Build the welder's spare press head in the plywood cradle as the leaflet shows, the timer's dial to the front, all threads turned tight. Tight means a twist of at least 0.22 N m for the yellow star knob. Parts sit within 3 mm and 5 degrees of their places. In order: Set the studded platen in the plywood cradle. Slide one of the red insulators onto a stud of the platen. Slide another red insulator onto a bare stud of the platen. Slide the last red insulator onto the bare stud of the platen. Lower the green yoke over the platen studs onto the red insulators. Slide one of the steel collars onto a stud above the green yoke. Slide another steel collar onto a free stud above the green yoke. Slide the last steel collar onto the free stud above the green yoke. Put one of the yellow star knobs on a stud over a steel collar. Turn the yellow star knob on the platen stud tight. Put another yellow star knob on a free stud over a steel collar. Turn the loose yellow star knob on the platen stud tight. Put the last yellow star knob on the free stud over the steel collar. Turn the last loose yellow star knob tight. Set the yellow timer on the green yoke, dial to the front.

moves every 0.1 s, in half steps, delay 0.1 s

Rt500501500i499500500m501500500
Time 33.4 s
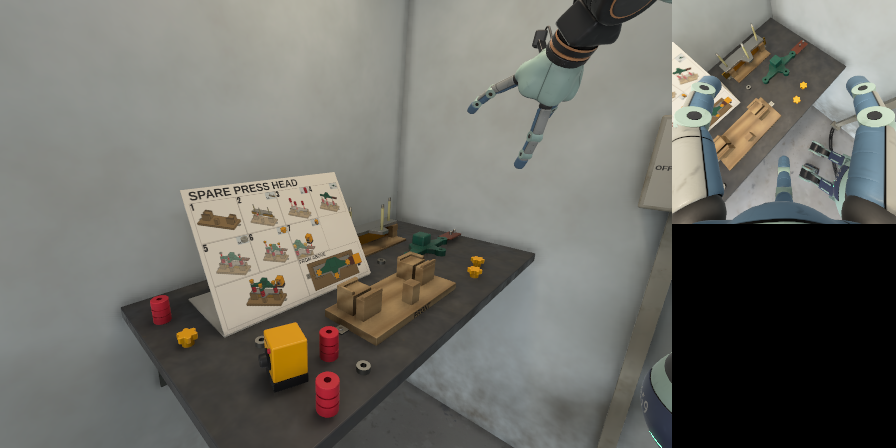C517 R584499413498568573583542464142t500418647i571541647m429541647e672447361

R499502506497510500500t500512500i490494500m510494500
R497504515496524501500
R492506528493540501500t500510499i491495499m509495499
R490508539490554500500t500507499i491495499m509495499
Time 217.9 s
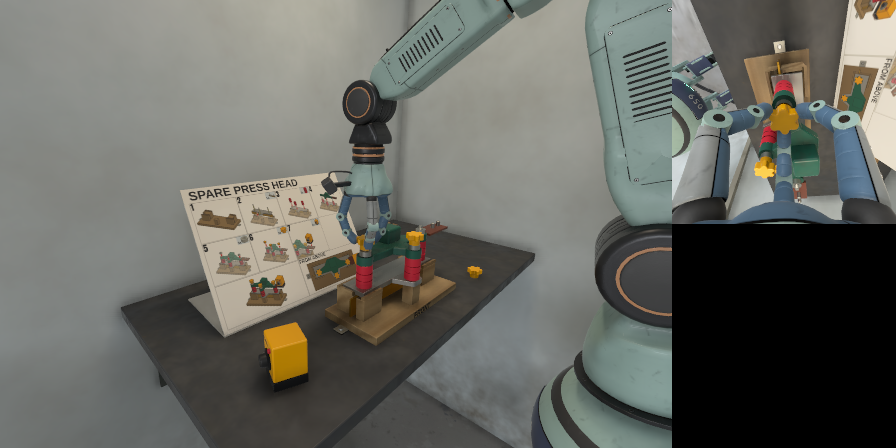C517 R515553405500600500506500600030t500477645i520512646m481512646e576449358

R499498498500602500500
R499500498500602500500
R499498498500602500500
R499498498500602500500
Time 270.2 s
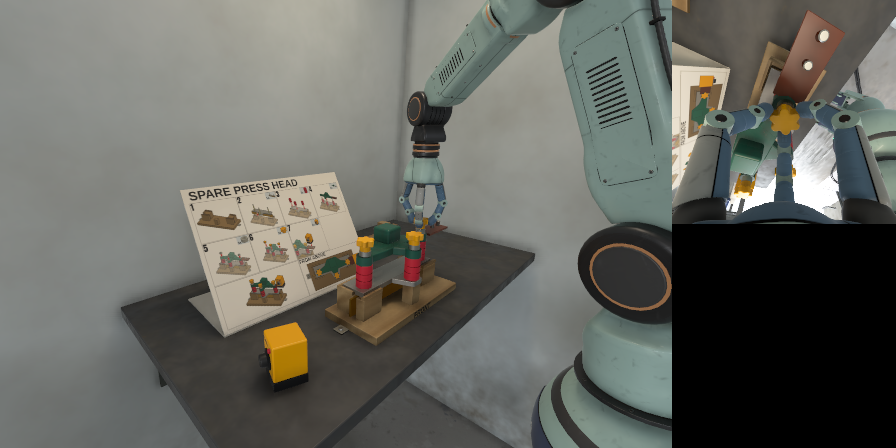C517 R551553442500600500559500419030t500477646i521512646m481511646e577451369

hold
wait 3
R503496500
Ri466480476m532481476
hold
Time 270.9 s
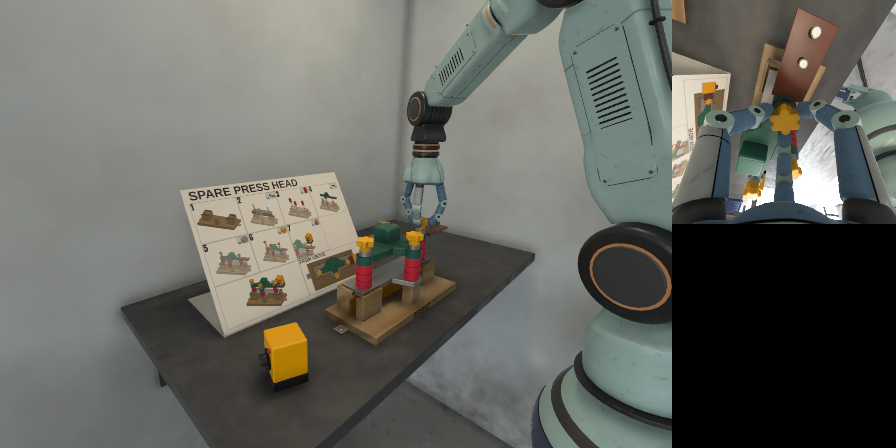C517 R551553442500600500557500418030t500477646i521512646m481511646e577451369

hold
Rt500515493i481488490m518490490
Rt500501500i500499500m501500500
Rt500498500i502501500m499501500
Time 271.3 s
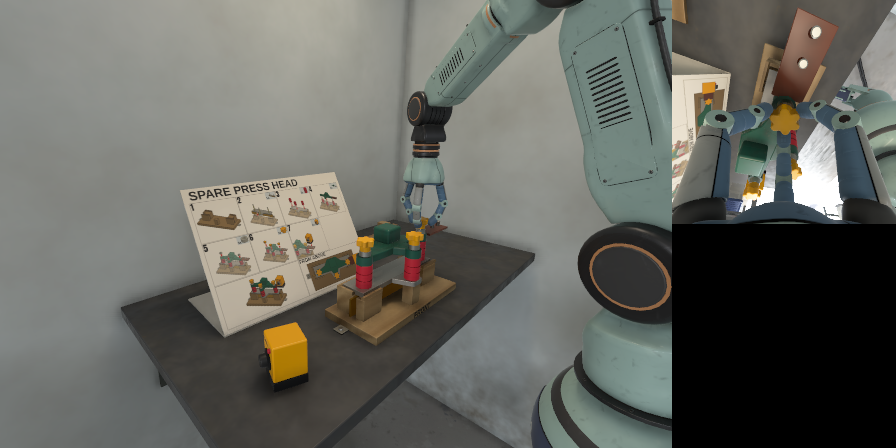C517 R551553442500600500557500418032t500476646i521513647m480511647e577451368

Rt500496500i503502500m497502500
Rt500494499i506503499m494504499
Rt500493500i505502500m493505500
Rt500496500i503501500m495503500
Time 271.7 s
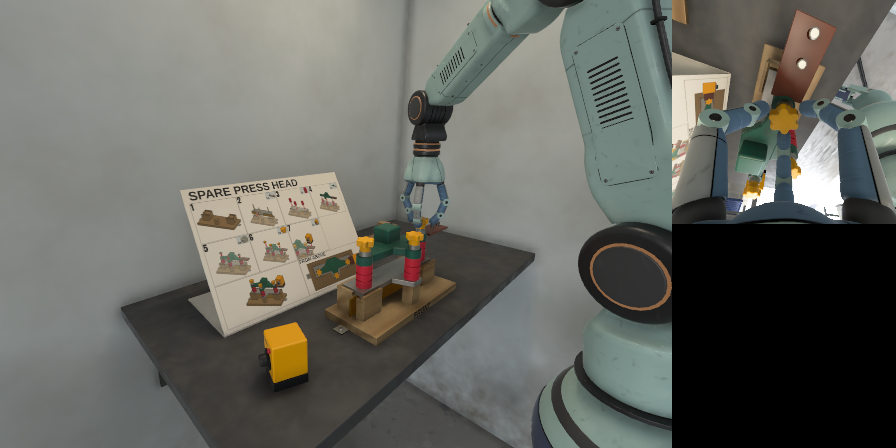C517 R551553442500600500557500418045t500470646i526515646m474515646e577451368

Rm498501500
R499500498500486500500
R499500498500462500500
R500500500500436500500
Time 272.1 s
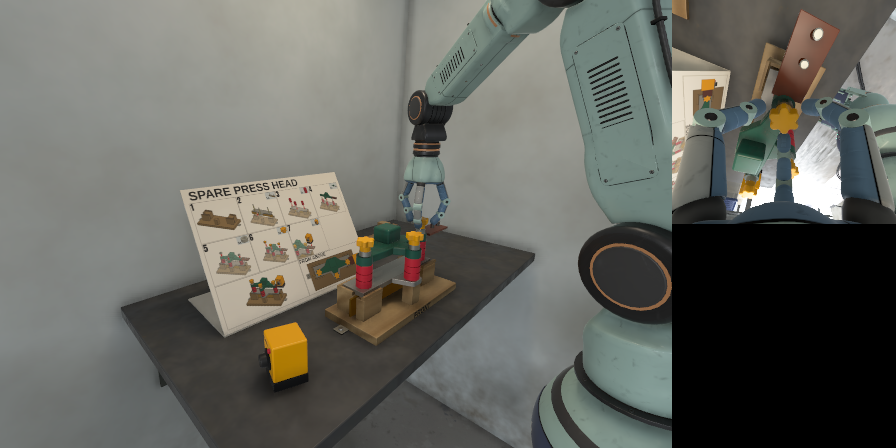C517 R551553442500600500567500426048t500468646i527515646m472516646e577451368

R500500500498416501500
R500500500498404501500
R500500500500398500500
R500500500500398500500
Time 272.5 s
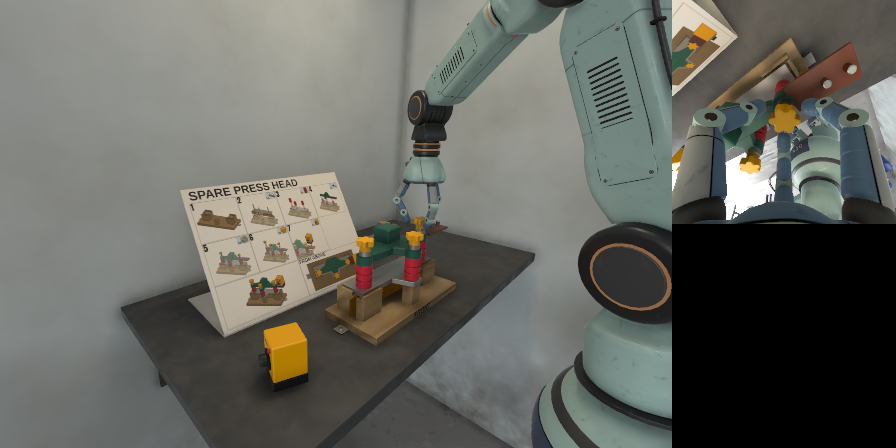C517 R551553442500600500599500486047t500468646i527515646m472516646e577451368

R500500500500398500500
R500500500498400501500
R500500500498398501500
R500500500500400500500
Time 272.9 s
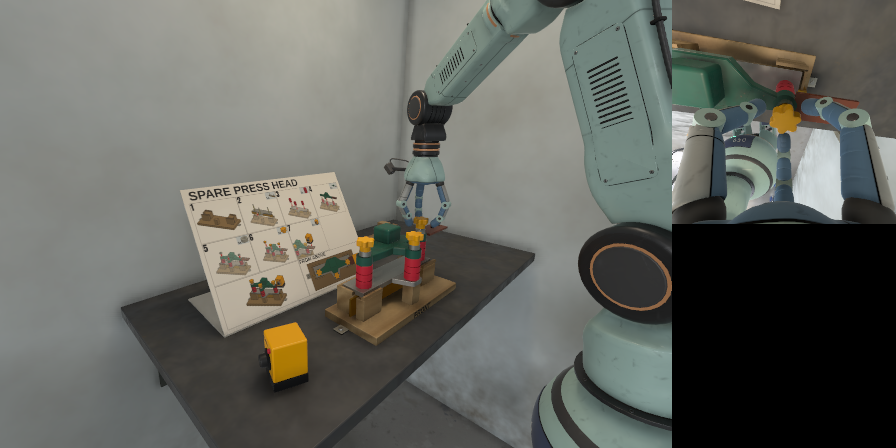C517 R551553442500600500582500558047t500468646i527515646m472516646e577451368

R500500500501398502500
R500500500498398501500
R501500502498398501500
R500500500500396500500
